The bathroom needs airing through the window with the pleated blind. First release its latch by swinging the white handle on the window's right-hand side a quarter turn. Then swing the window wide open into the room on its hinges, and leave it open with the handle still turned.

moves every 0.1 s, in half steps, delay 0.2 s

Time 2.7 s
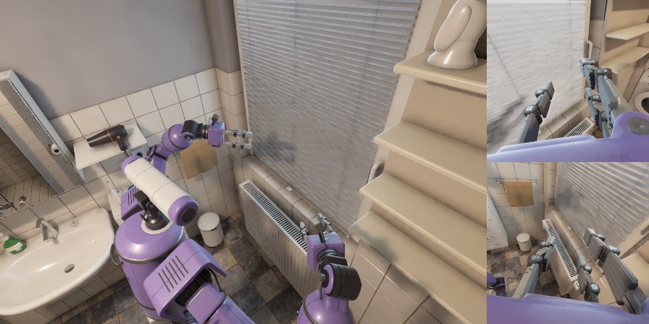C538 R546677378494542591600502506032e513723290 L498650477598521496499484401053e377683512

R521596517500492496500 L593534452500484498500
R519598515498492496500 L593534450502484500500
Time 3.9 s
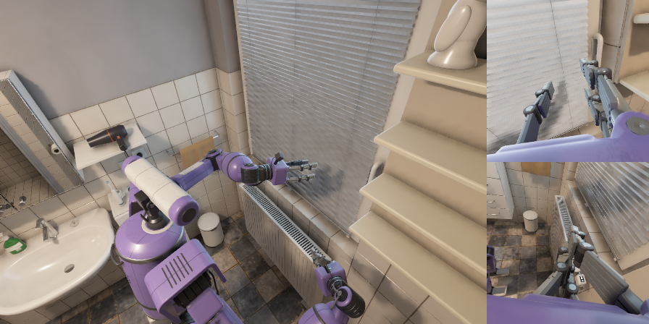C538 R553741385478550584596494528000e497746298 L558671445595517527529492405053e453676494

R489596485486486499500 L598514462508500494500e552352406
R487594481484486499500 L598512466509504491500e549366387
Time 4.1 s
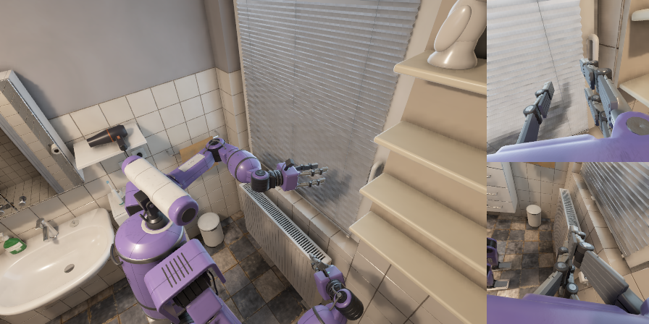C538 R552751384475553581594494532000e496747298 L567673440594513530531496405053e459659486

R485584479486488499500 L590506470507508490500e542374367
R485570479488488501500 L575500477505510490500e533388356
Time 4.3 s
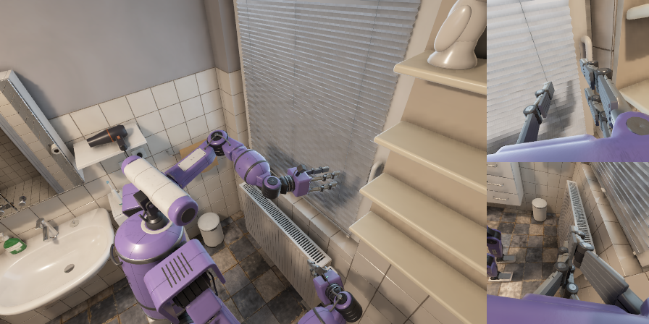C538 R550762382471558576592496538000e495748298 L578675436595509530530498405053e465645474

R487554481488490501500 L557496486503508492500e523410352
R493532488492494501500 L538492496502506496500e510438381
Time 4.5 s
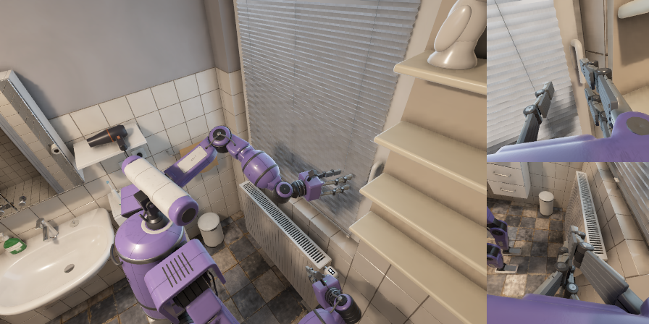C538 R549771380468561572590498543000e494748298 L588676433596503527527500404053e469633458

L516488501500502498500e500468438
Le497488482
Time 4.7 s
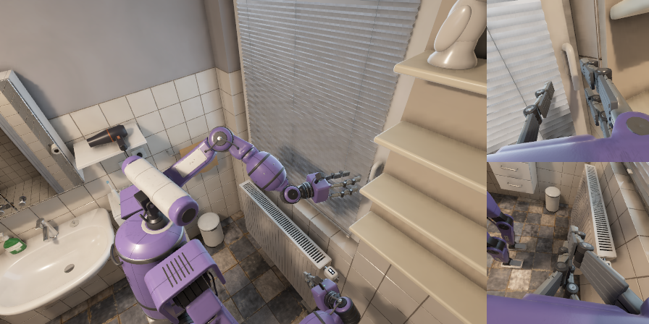C538 R548777378465564568589500546000e495748298 L595676431597500523523501403053e471627445

L498498504
R500500500
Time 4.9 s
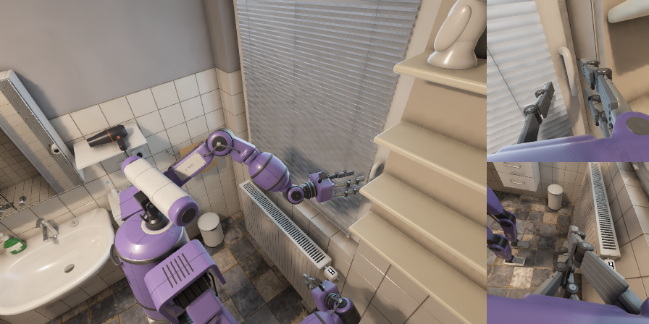C538 R547777378464564568589500546000e495748298 L595675431597500523523500403053e471626442

hold
hold
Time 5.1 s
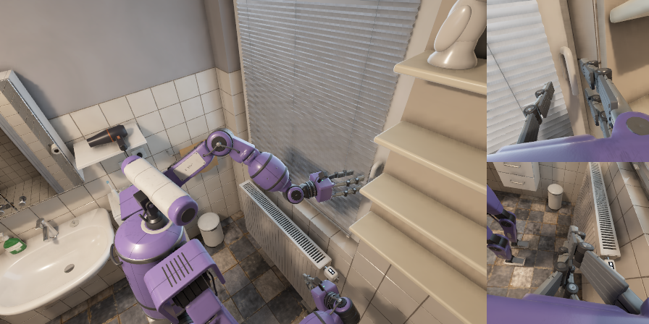C538 R547777378464564568589500546000e495748298 L595676432597500523523500403053e471626442

hold
hold
